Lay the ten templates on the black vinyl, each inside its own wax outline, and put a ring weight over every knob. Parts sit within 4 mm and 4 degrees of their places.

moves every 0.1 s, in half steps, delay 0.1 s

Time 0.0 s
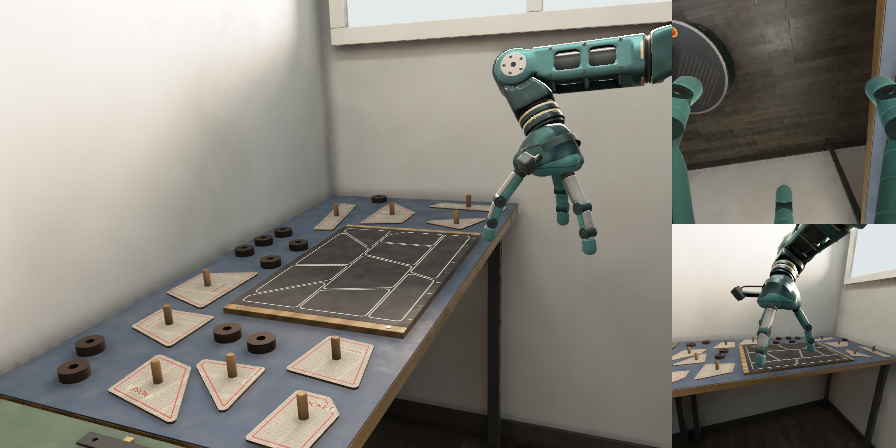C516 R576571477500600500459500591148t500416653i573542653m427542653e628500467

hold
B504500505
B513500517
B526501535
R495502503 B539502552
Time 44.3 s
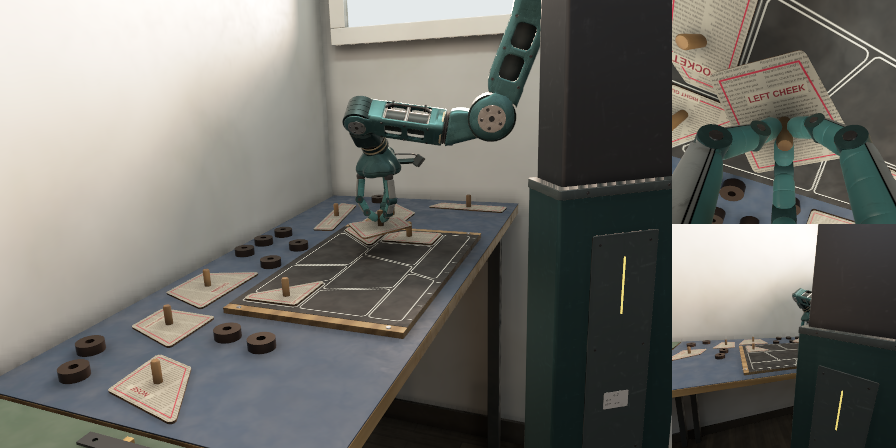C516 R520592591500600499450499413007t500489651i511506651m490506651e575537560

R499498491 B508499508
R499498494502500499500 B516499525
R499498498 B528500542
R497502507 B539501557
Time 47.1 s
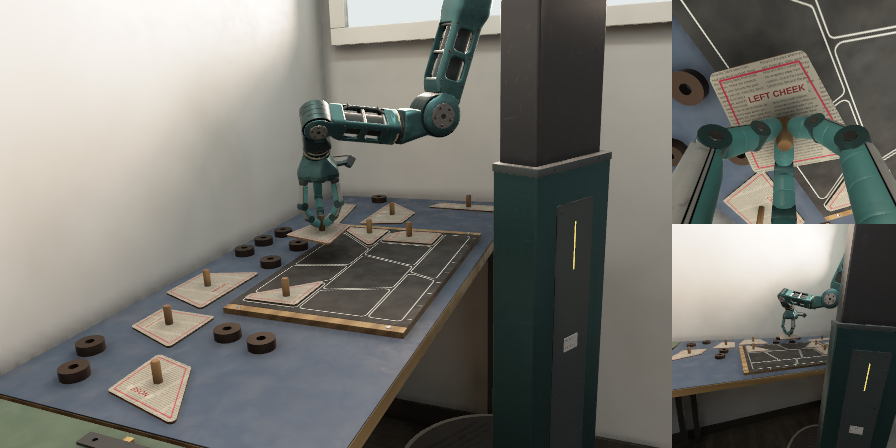C516 R487592586500600501515501401007t500489651i511506651m490506651e551537590

R510498418497438499500
R510498418498436501500
R513498419498436501500
R513498419500436500500
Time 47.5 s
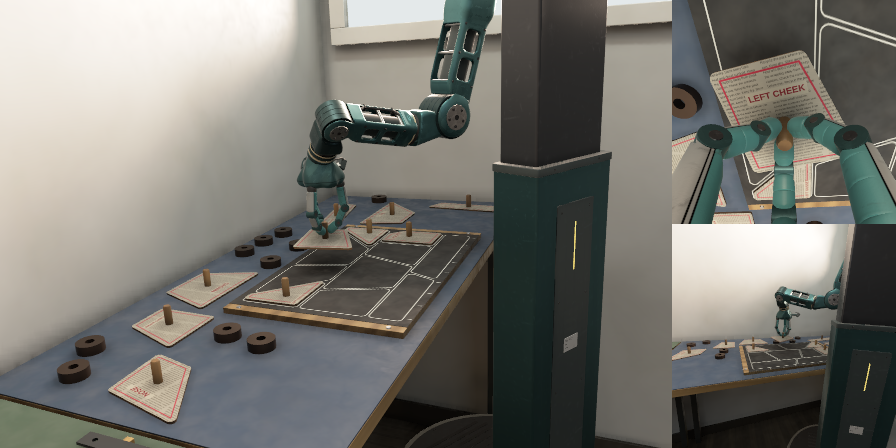C516 R489591570500600500556500417007t500489651i511506651m490506651e556538587

R513498419500436500500
R512498417498436501500i473483478
R513498419498438501500
R515498418499438503500
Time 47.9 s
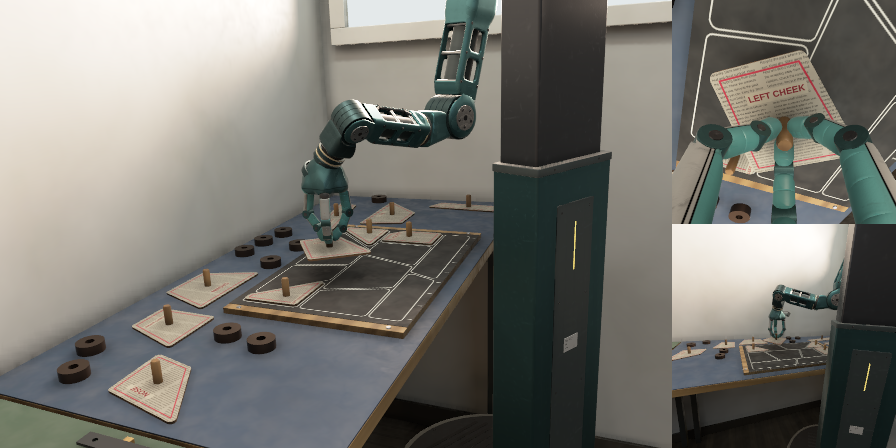C516 R491591553500600501587500451007t500489651i511506651m490506651e559538584

R515500418498436504500
R516502419498436504500
R515510422499438503500
R516520424499440503500
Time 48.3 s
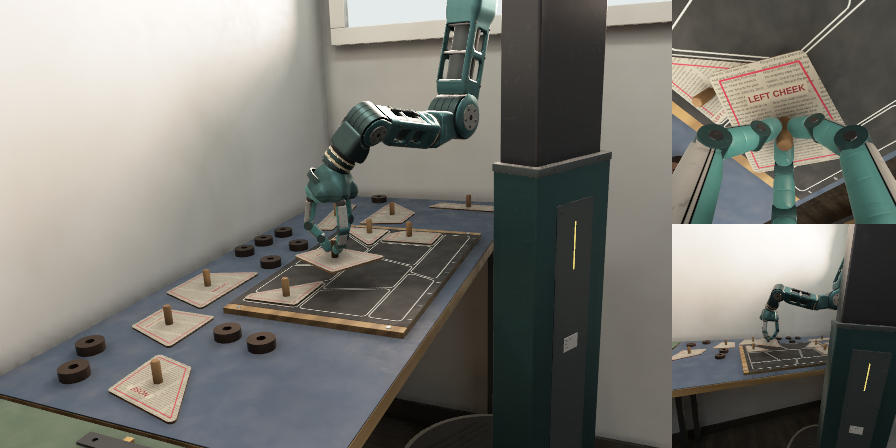C516 R494591536497600500600503494007t500489651i511506651m490506651e560538582

R514536435499446498500
R511548450500454496500
R507544470500466496500i473483478
R504532483501480497500i473483478
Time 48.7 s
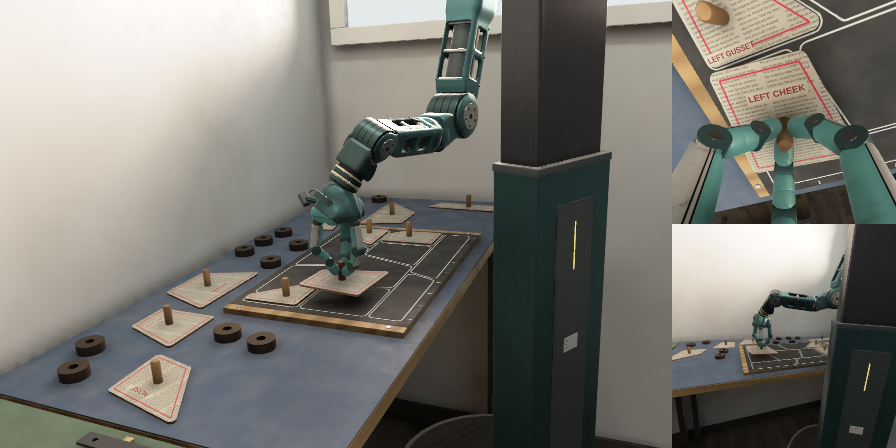C516 R497599524499600500595501530007t500489651i511506651m490506651e559537578

R501516494499492498500i473483478
Ri473483478
R501500502i473483478
R500500500500500500500i473483478
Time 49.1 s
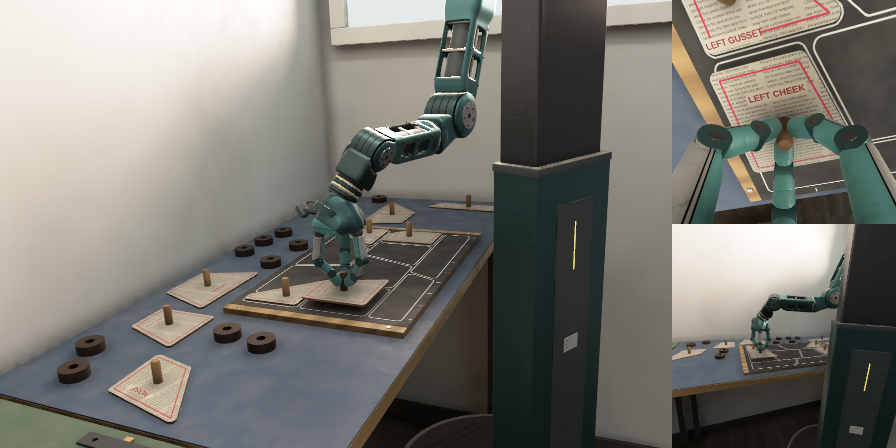C516 R497602522500600500593500536007t500489651i511506651m490506651e558537577

R500500500i473483478
R500502500i473483478
R498510501i473483478
R497520502i473483478
R497520502i473483478
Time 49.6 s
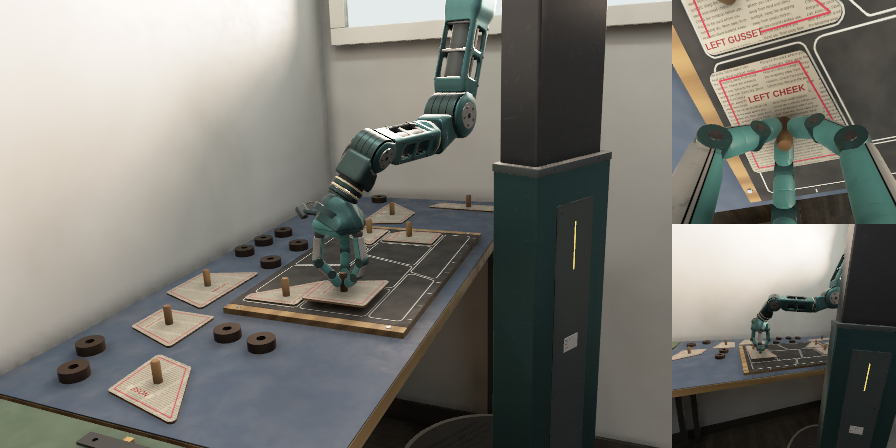C516 R497603522500600500593500536007t500489651i511506651m490506651e558537577

R498514501i473483478
R500508500i473483478
Ri473483478m528483477
Ri473483478m528483477
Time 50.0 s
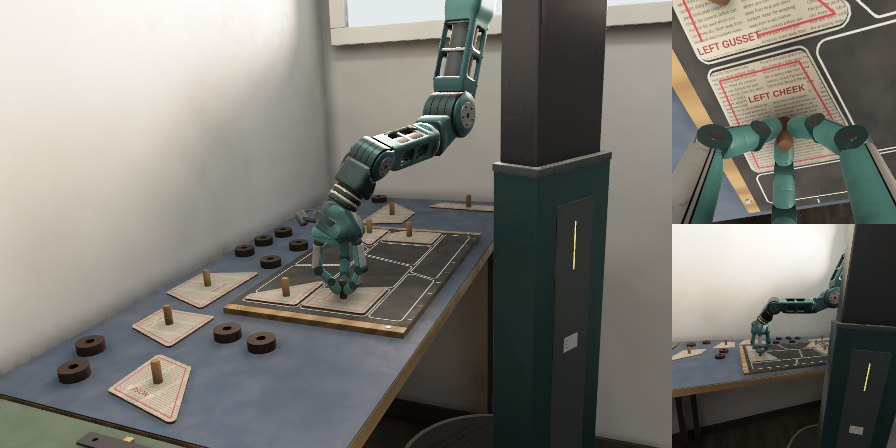C516 R497606523500600500593500536007t500489651i511506651m490506651e557536577

R500498500i473483478m528483477
Rt500517490i479486485m522487484
R500500500t500506497i492495496m508495496
R500502500t500499500i501500500m499500500
R500502500t500499500
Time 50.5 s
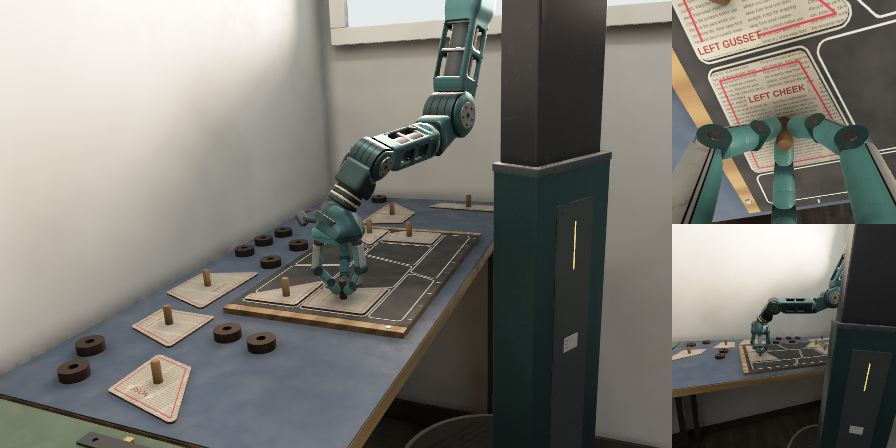C516 R497606522500600500593500536010t500487652i512507652m489507652e557536577

Rt500498500i501501500m499501500
Rt500498500i501501500m499501500
R500500500t500494500i505503500m495503500
R500486500t500488500i511506500m489506500
R501470502t500484500i514508500m486508500
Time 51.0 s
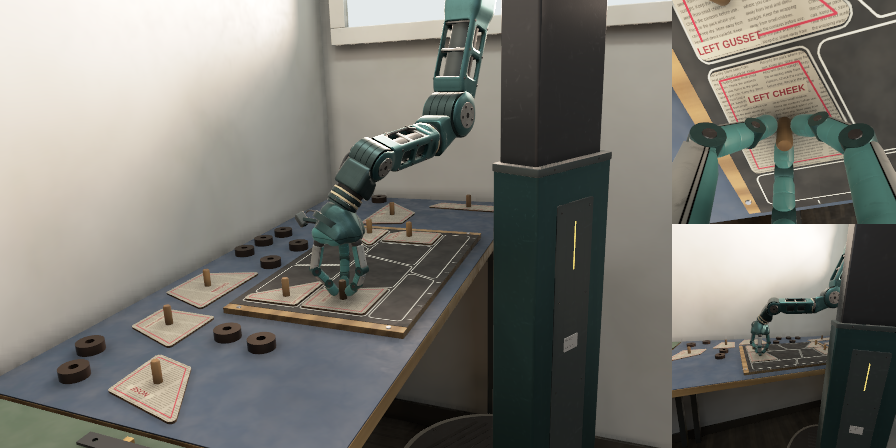C516 R497607522500600500593500536018t500482652i515509652m485509652e557536577

R501456509500506500500t500488501i511506501
R499450522500514500500
R500450545500524500500
R503454569499532498500
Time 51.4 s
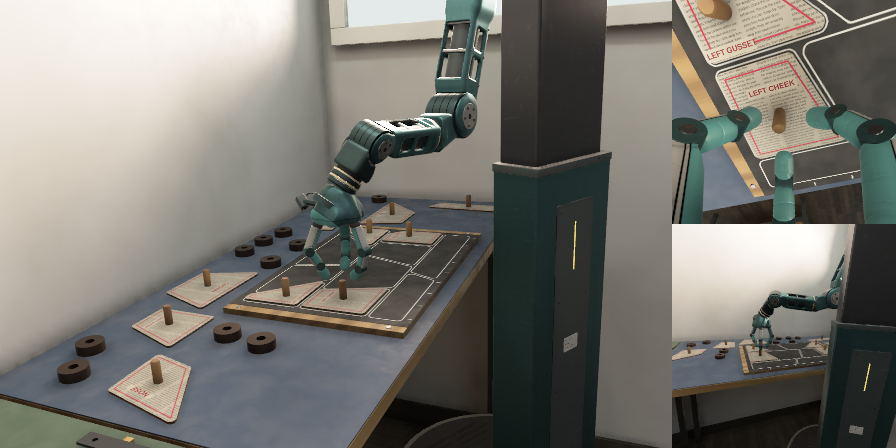C516 R497597525500600500595500530046t500468653i527516653m473516652e558537578

R508466592499538498500
R510478602499540498500
R514488609502542499500
R517492610502542499500
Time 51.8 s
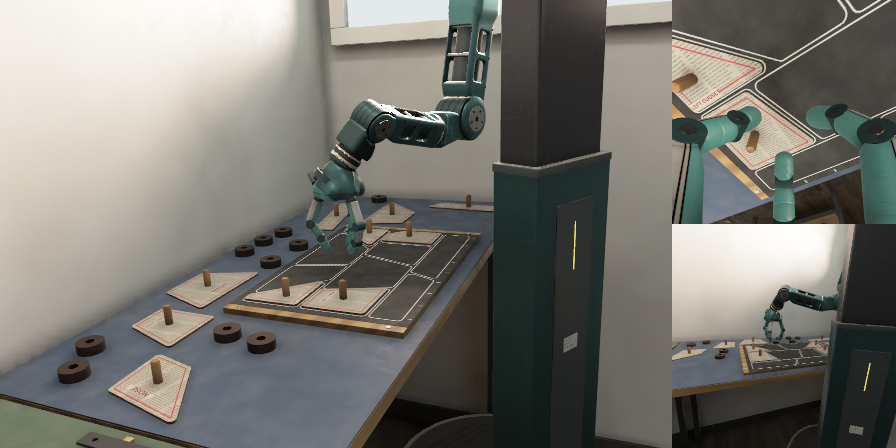C516 R498591541500600498600500507047t500468653i528516653m472516652e564540587

R518496612502542499500
R520500610501540497500
R522500611501540497500
R524502610503542498500
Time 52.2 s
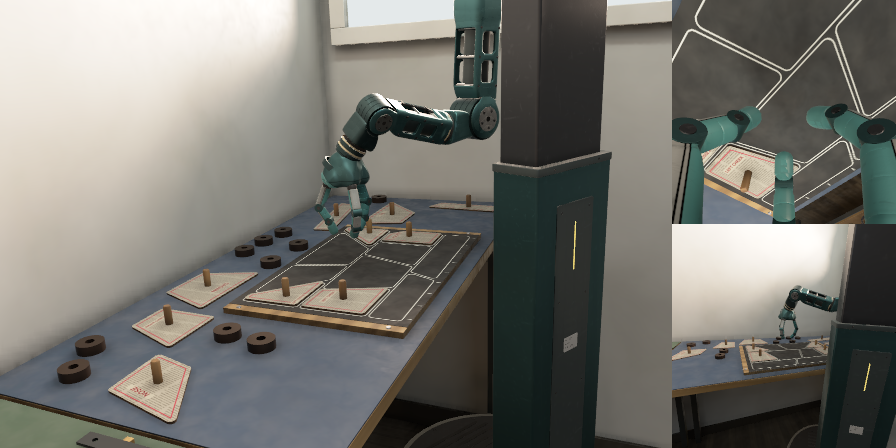C516 R502590564501600498597499477047t500468653i528516653m472516652e574541596

R525502607503542498500
R525502605503540498500
R527500603502540499500
R529500602502542499500
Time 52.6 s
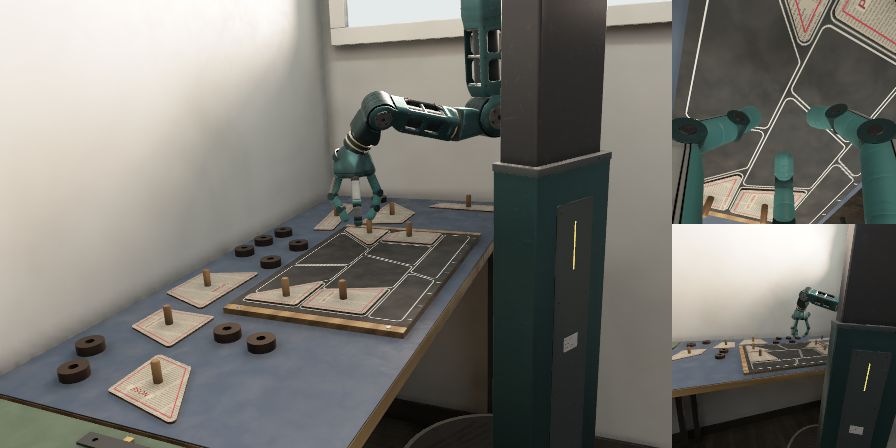C516 R508590589502600498585497447047t500468653i528516653m472516652e583541600

R531502599502542499500
R533502598503540498500
R533502595503540498500
R537500593503540498500
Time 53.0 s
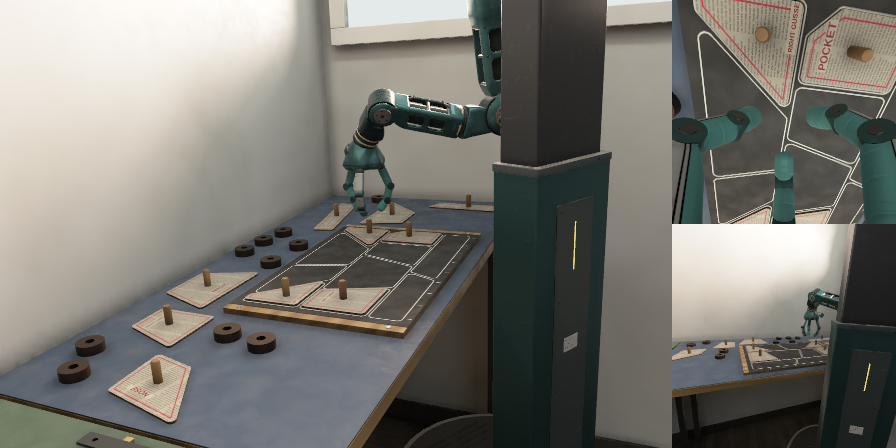C516 R514591609503600498566497425047t500468653i528516653m472516652e589540598

R538500592503542498500
R540500591502542496500
R545500590502542496500
R547500591503540498500
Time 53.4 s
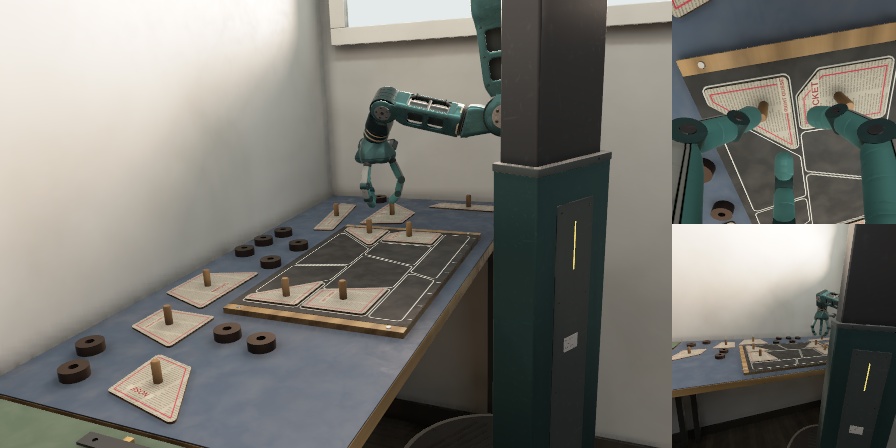C516 R522591628503600497540496409047t500468653i528516653m472516652e590540593

R552502588503540498500
R557502584503540498500
R565502582503540498500
R570500581504542500500
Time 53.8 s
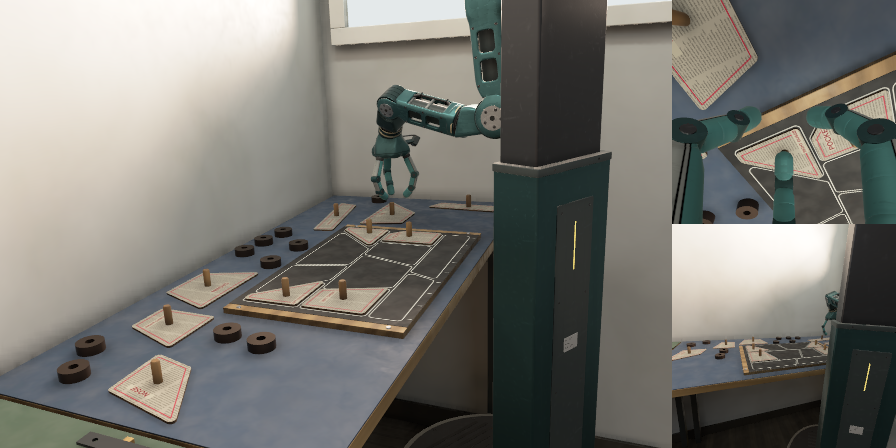C516 R534591645504600497512497401047t500468653i528516653m472516652e587540590

R575502578504542500500
R578502576504540500500
R582502574504540500500
R583502573504540500500
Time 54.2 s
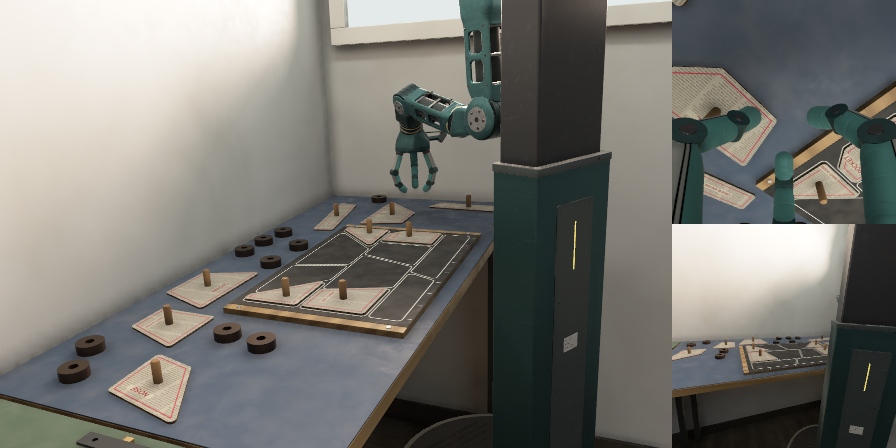C516 R550591661502600498483498401047t500468653i528516653m472516652e582540589

R588504572503542498500
R589506571503542498500
R592510572504542500500
R593514569503540501500
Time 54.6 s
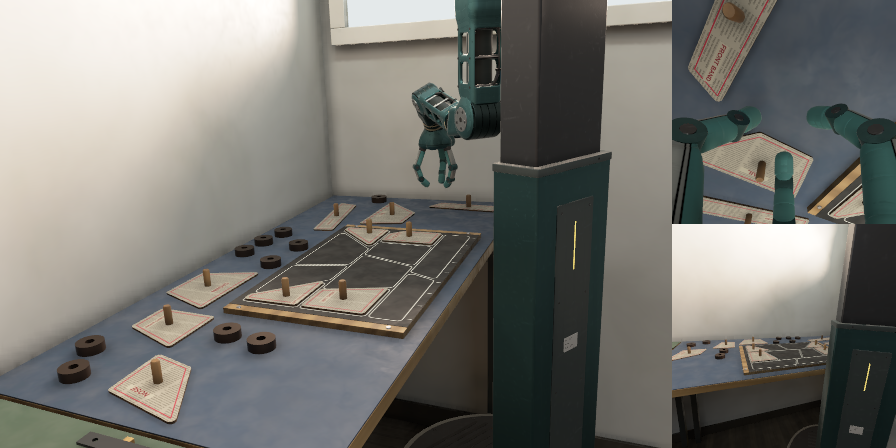C516 R568592675502600499454500411047t500468653i528516653m472516652e577541595

R591522563503538501500
R584528556503536501500
R560530540502528499500
R535526523502518499500
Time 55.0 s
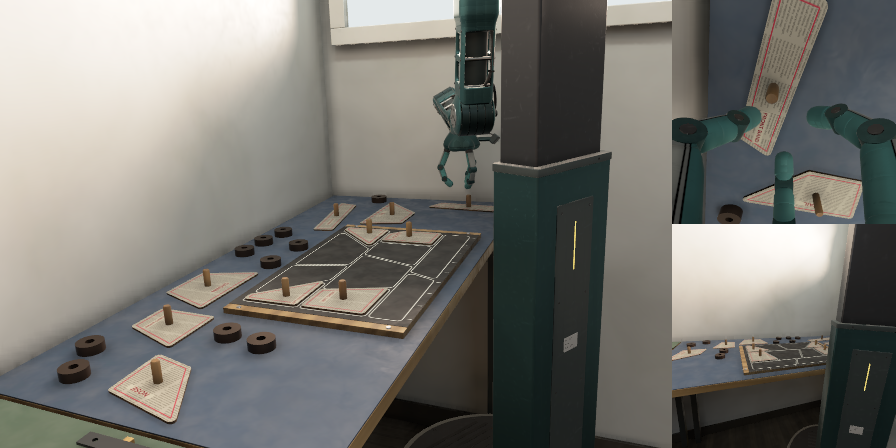C516 R586597687500600500432500426047t500468653i528516653m472516652e575541607

R514516510
hold
R498500501500500500500
hold
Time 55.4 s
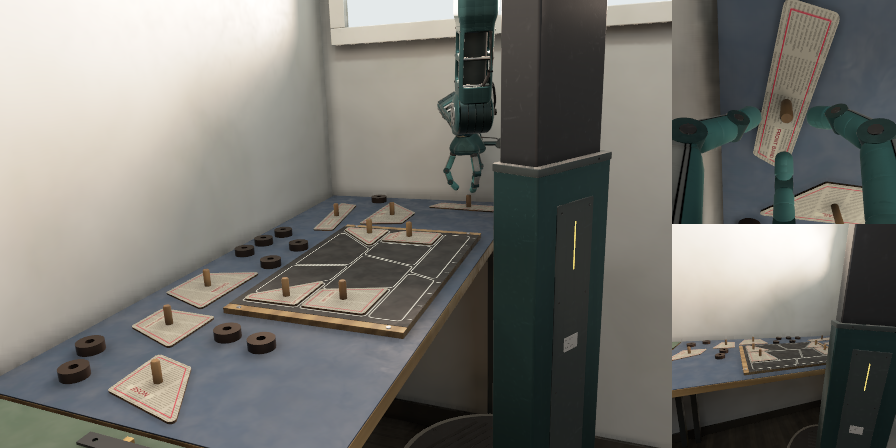C516 R589600689500600500429500430047t500468653i528516653m472516652e576540610

R500500500
R500502500t500503500i497498500m501499501
R502514496t500509500i492496500m506496501
R503528493t500513500i489494500m510494500
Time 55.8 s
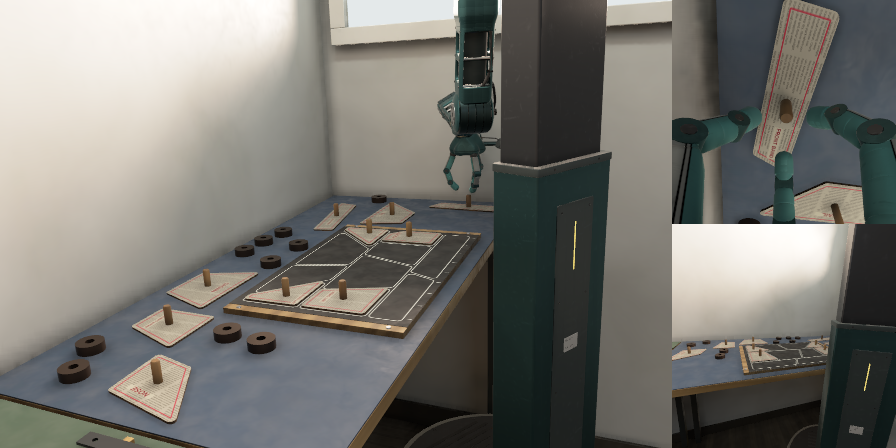C516 R589600689500600500429500430045t500470653i526515653m473516652e576540610

R503540493t500513500i489494500m511494500
R502542496t500513500i489494500m511493500
R500532500t500506500i495497500m510494500
R501518502t500505499i494497499m505497499
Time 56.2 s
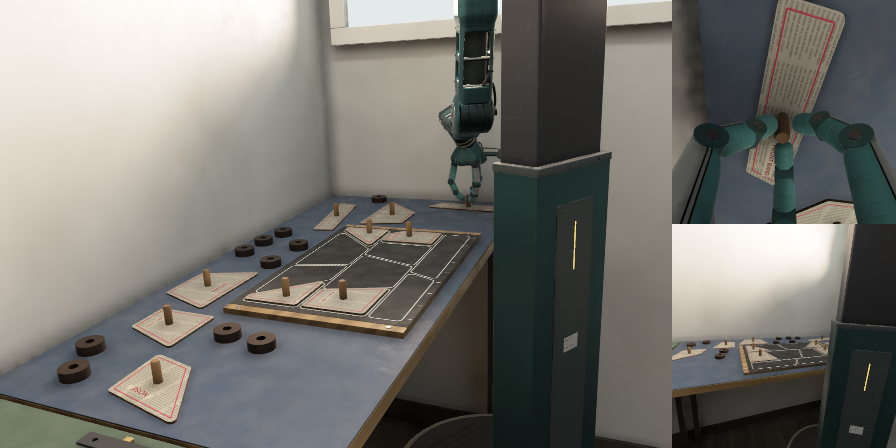C516 R589608688500600500429500430015t500486653i514508653m485509653e576540610

Rt500504499i496497498m504498498
Rt500509495i488493493m510494493
R499498498t500514492i482490488m517490489
R497494499499500498500
R494480501t500514492i481489488m518490489
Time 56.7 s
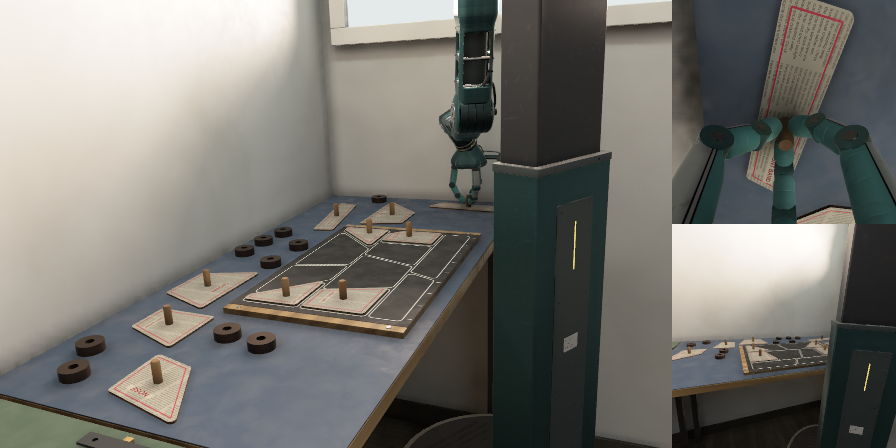C516 R589610688500600500429500430009t500489652i512507652m489507652e576540610

R489462505502502499500t500516491i479488486m520488487
R472434504500508500500t500517491i477487485m521488486
R451414505500512500500t500517490i477487484m522488485
R422414504498514501500t500518489i476486483m522487484
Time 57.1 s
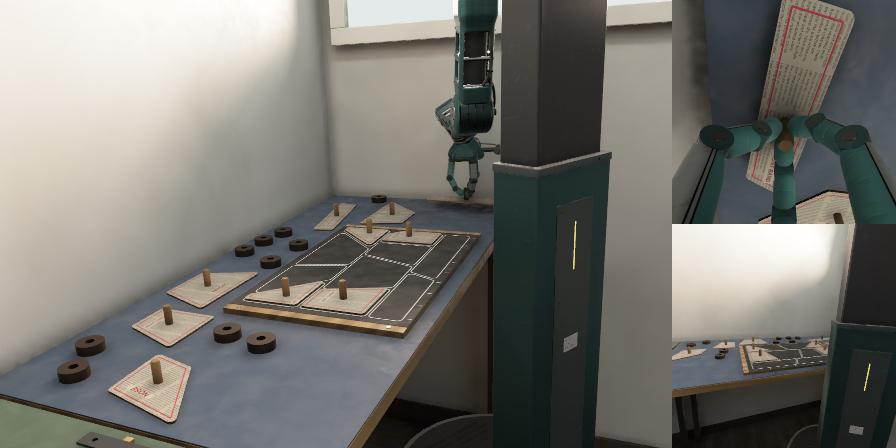C516 R587602688501600500427500432008t500489652i511507652m489506652e575540610

R399432497498516501500
R381456492497516502500
R372476488497518502500
R370494485497518502500
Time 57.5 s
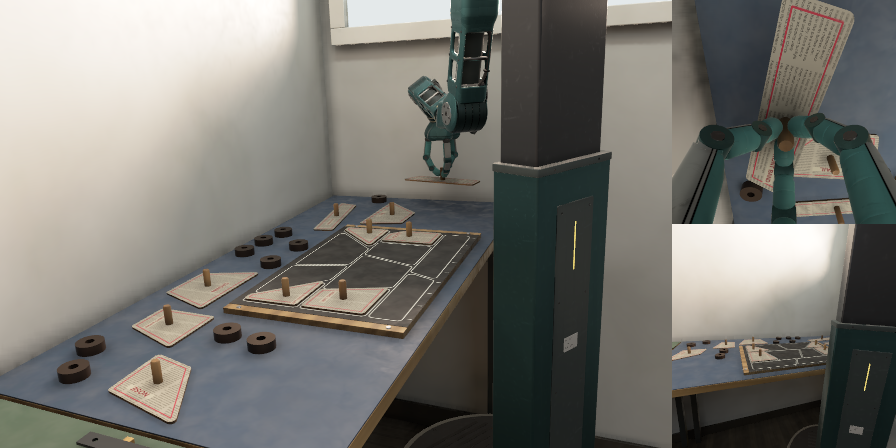C516 R571589688501600500421500439008t500489651i511507652m489506651e571539614

R370502480498516501500
R372508476498514501500
R373512474498516501500
R375514470497516502500
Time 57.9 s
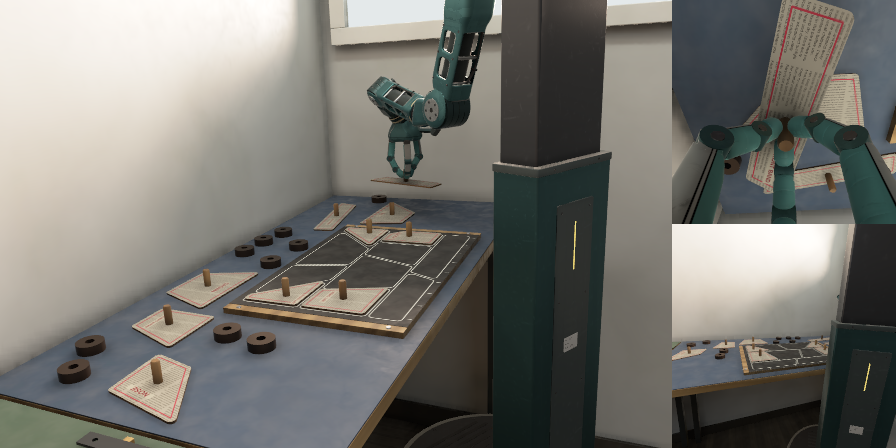C516 R545587685500600499414500448008t500489651i511507652m489506651e561537620

R374516465498516504500
R377516461499516503500
R378514456499516503500
R383512448499516503500
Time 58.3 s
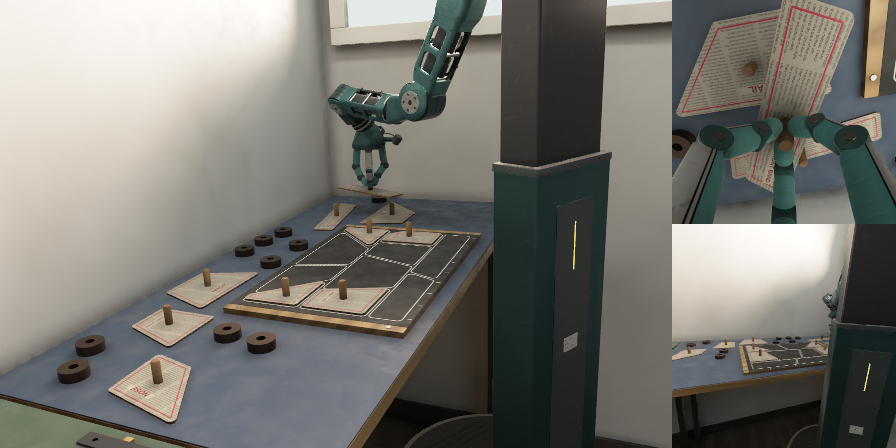C516 R516591677499600498408499460008t500489651i511507652m489506651e547531625

R385510440499518503500
R391508431498520501500
R396504424498520501500
R407502412501520502500
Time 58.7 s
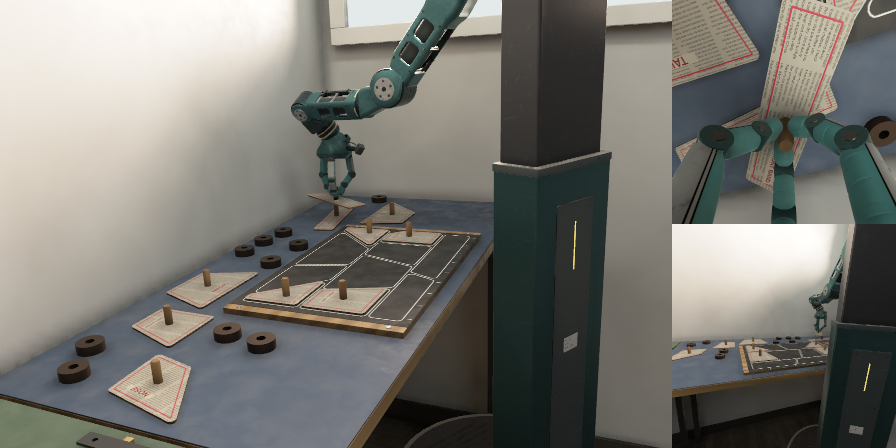C516 R492593665498600498404498472008t500489651i511507652m489506651e531522626

R418500403501522502500
R432500391498524501500
R441498386498526501500
R454498380498526501500
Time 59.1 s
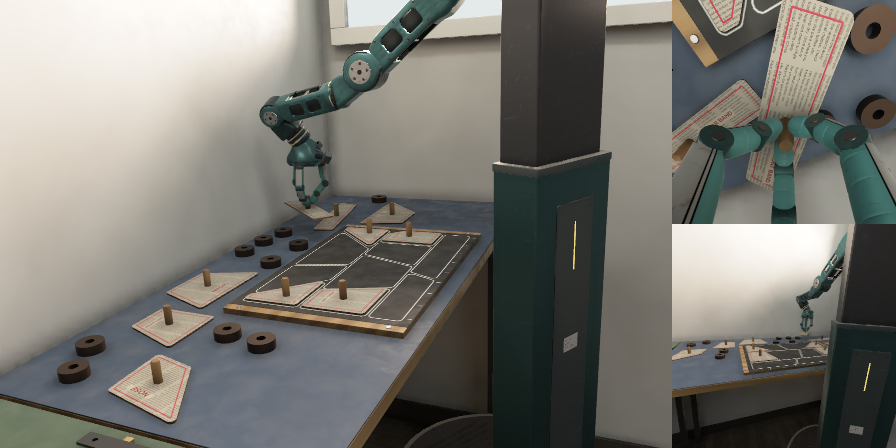C516 R476594648498600499401498485008t500489651i511507652m489506651e516512621

R459498377499526503500
R468500374498526501500
R475500374498526501500
R483500371498526501500
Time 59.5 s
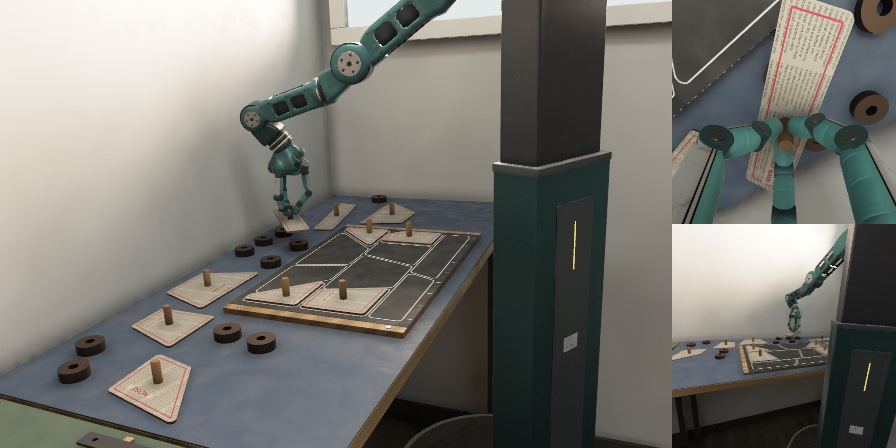C516 R467593623497600500400497503008t500489651i511507652m489506651e509507610

R490500372500526500500
R498500372500526500500
R505500372498526501500
R516500372497526499500
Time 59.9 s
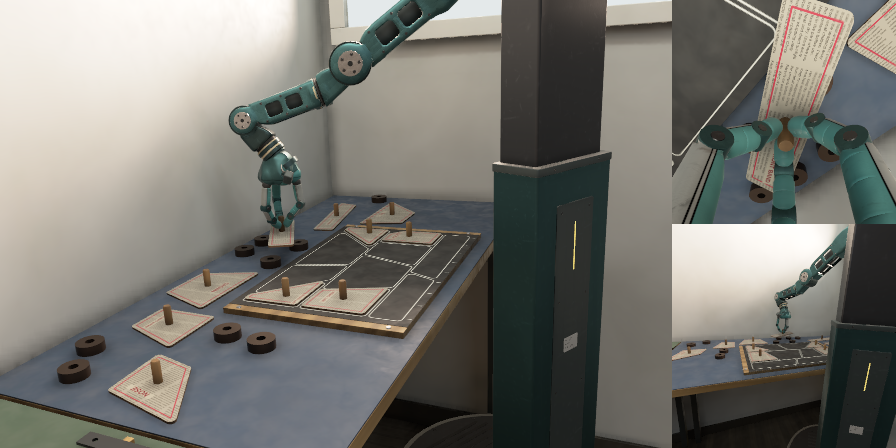C516 R463593594497600501403497523008t500489651i511507652m489506651e508508597

R525500374497524499500
R537500378498522501500
R550500384500522500500
R566498390499522498500
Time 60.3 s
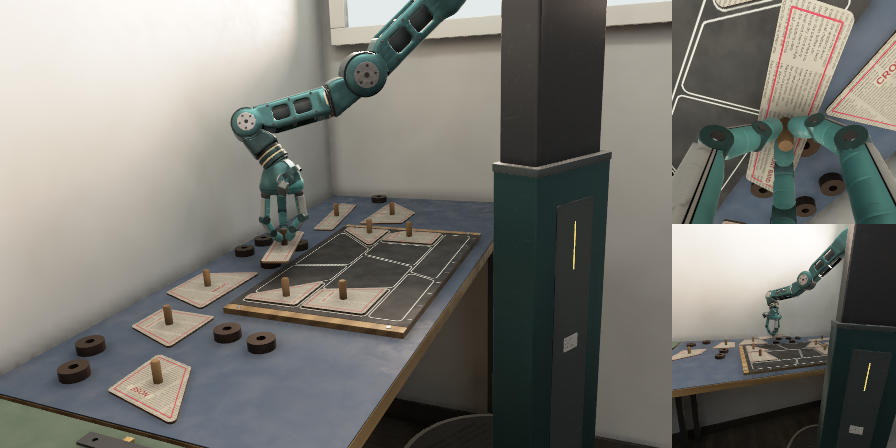C516 R468593567497600501408497540008t500489651i511507652m489506651e515515586

R577496397499520498500
R590494406497518499500t500519489i475486482m522488485
R596492416497516499500
R603490424498514497500
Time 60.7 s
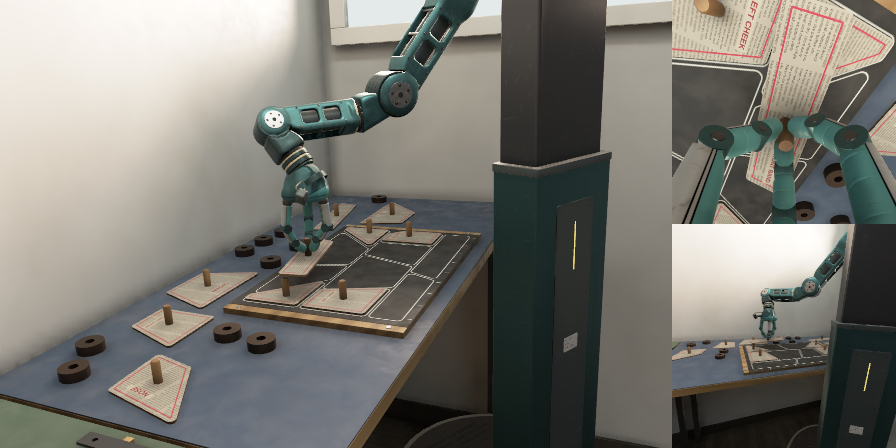C516 R483593546498600501415498552008t500489651i511507652m489506651e530525579

R607492430498512497500
R612500437498512497500
R613512443498512497500
R603532454499510498500
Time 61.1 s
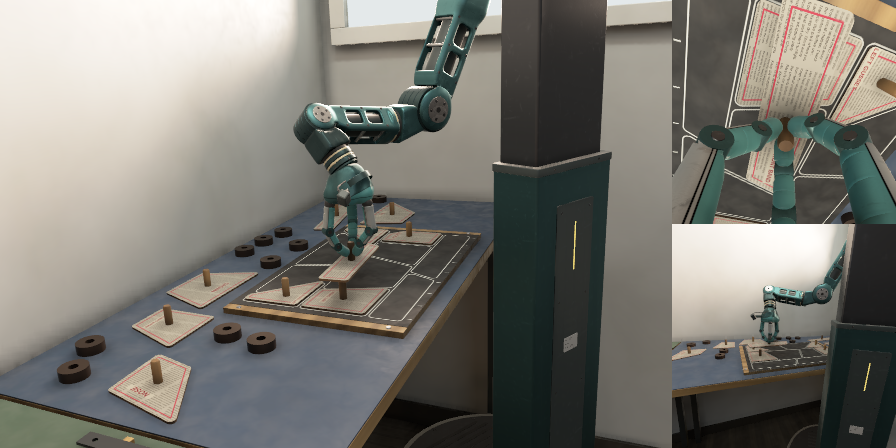C516 R502591532499600501419499559008t500489651i511507652m489506651e546533578

R590550467499508498500
R564552481
R537540491498504501500
R514522496498502501500
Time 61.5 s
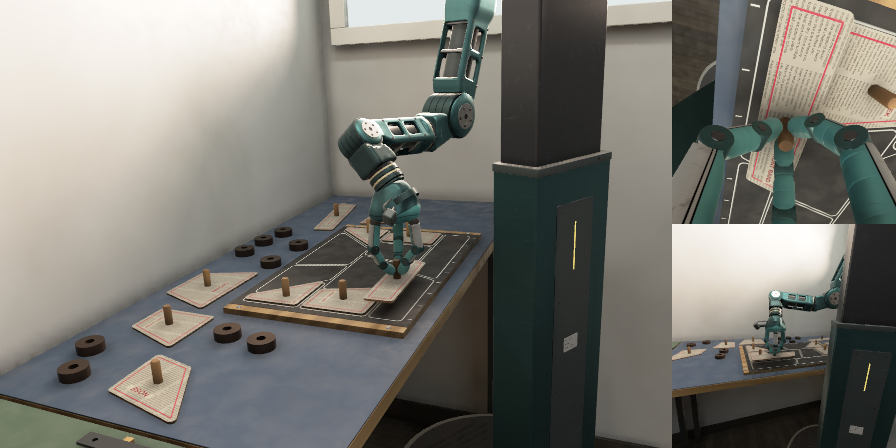C516 R524600524501600501424500564008t500489651i511507652m489506651e558537580

hold
hold
Ri475487483m522488486
R498500501
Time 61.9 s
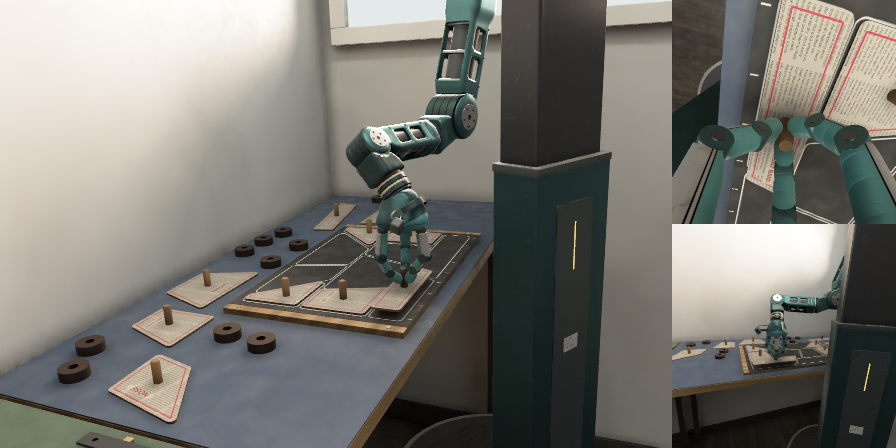C516 R526603523500600500424500565008t500489651i511507652m489506651e559538581

R498510501
R500520500
R500520500
R500514500t500518490i476487483m521489486
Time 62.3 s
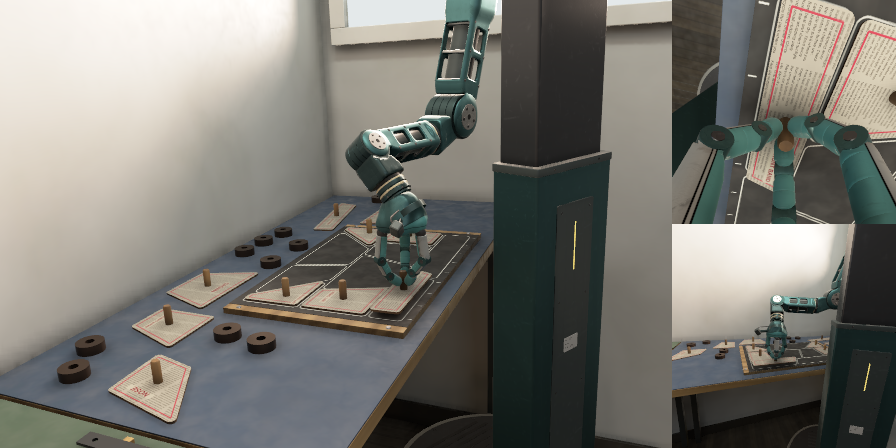C516 R526605523500600500424500565008t500489651i511507652m489506652e559538580

hold
R500502500
hold
hold
R500502500t500509495i487493493m511494494
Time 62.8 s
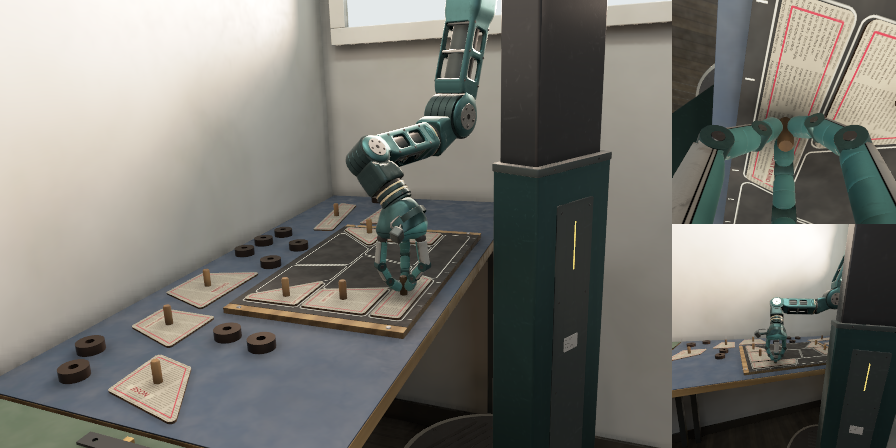C516 R526607523500600500424500565008t500489652i511507652m489506652e558537580

Rt500499500i499500500m501500500
Ri501500500m499500500
Rt500499500i501501500m499501500
Rt500499500i501501500m499501500
R500500500t500498500i502501500m498501500
R500486500t500490500i508505500m492505500
R499470503t500485500i512507500m488507500
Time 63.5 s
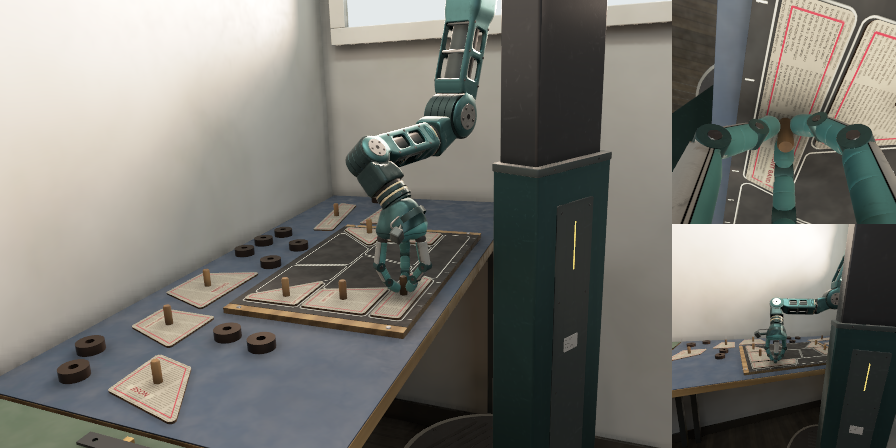C516 R526607523500600500424500565014t500486652i514508652m486508652e558537580

R496454509500506500500t500484500i513507500m487507500
R494446520499512498500
R488446545499522498500
R483456572499530498500
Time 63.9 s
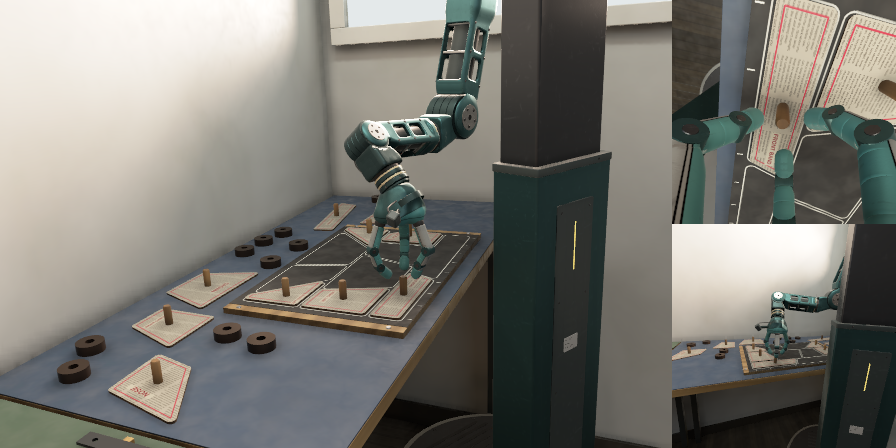C516 R525598525501600500427501568044t500469652i526515652m474515652e560538582

R482470596499536498500
R482482608501538497500
R484492614502540499500
R486498613503540501500
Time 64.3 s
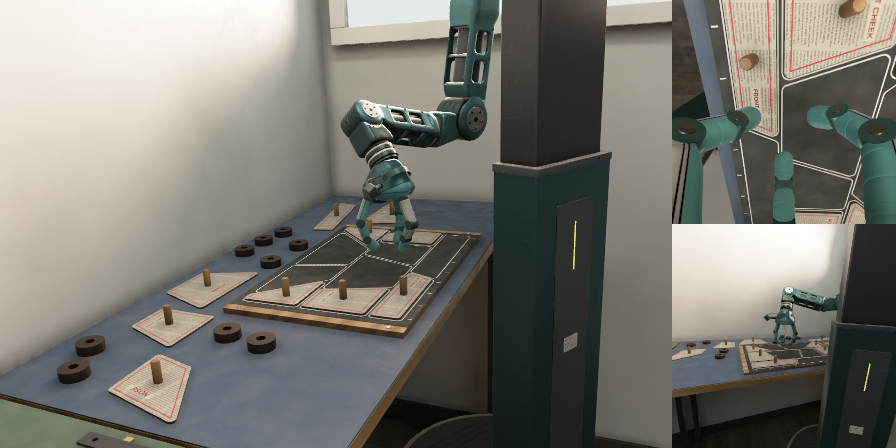C516 R521591542502600498445503583048t500468652i528516652m472516652e567540592

R488502613503542501500
R490504612502542499500
R492504611503540498500
R493504610504540500500
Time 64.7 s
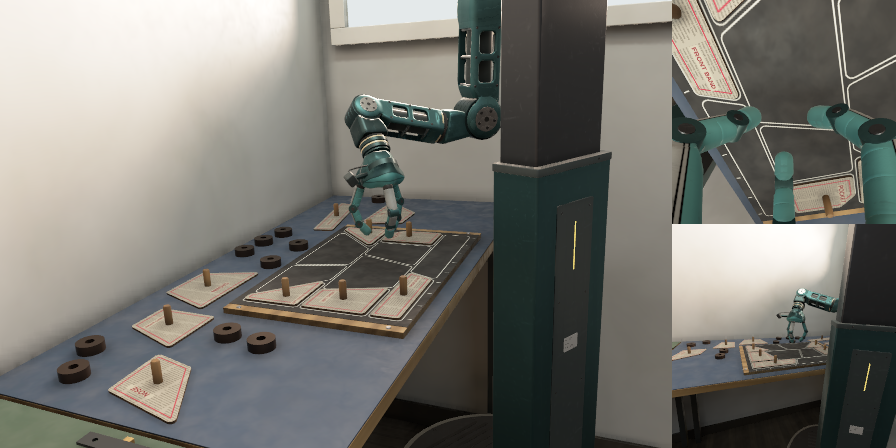C516 R519591565502600498471503596048t500468652i528516652m472516652e577541598

R496506611504540500500
R500506609504540500500
R501506608504540500500
R501504608503542501500
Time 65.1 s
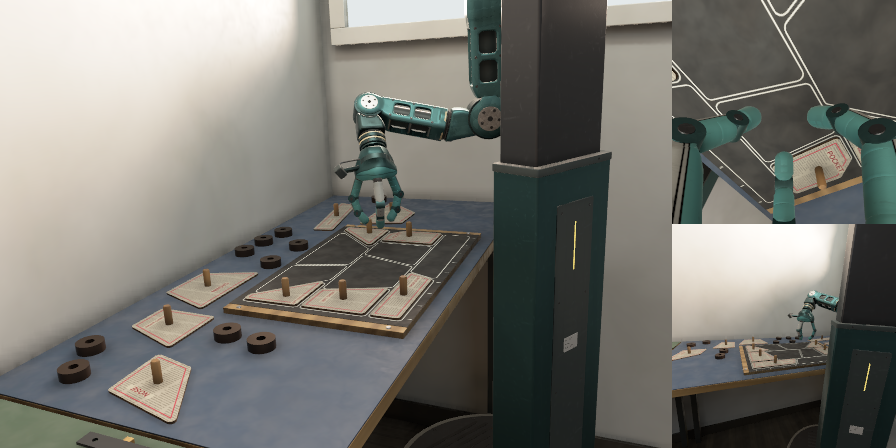C516 R519592588502600498499502600048t500468652i528516652m472516652e582541597

R502504609503540501500
R503502611504540500500
R505502610504540500500
R508502611504542500500
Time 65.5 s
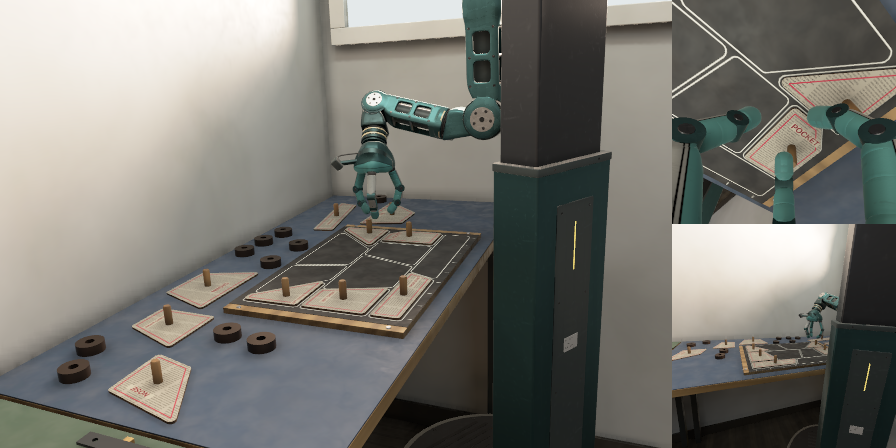C516 R519592610502600498528501596048t500468652i528516652m472516652e580541595

R511502611503540501500
R513502612503540501500
R517502614502540499500
R517502614502540499500
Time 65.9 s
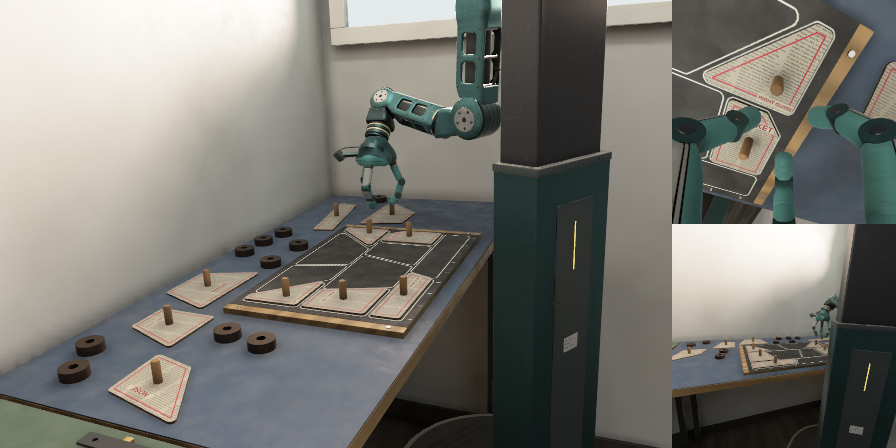C516 R522593632501600499554501584048t500468652i528516652m472516652e575541599

R520502615503540501500
R523504613503542501500
R527506611503542501500
R527510608503540501500
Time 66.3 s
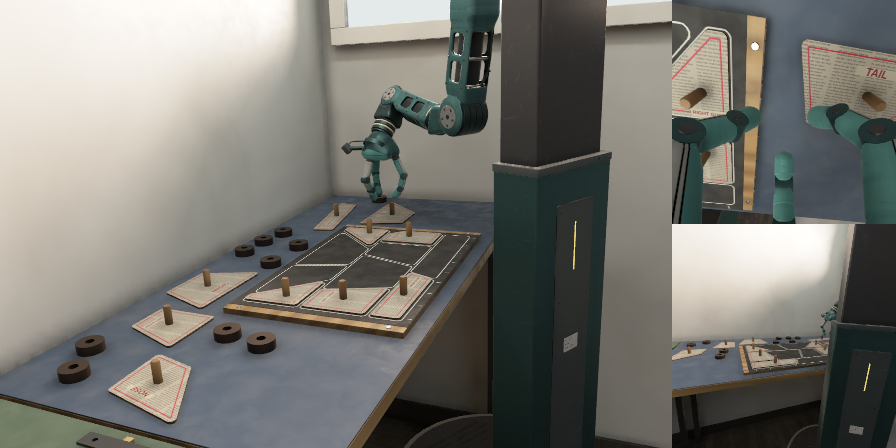C516 R526593655500600499576501565048t500468652i528516652m472516652e570540609

R528520601502538499500
R526530587502536499500
R520532563502526499500
R512528535503516501500
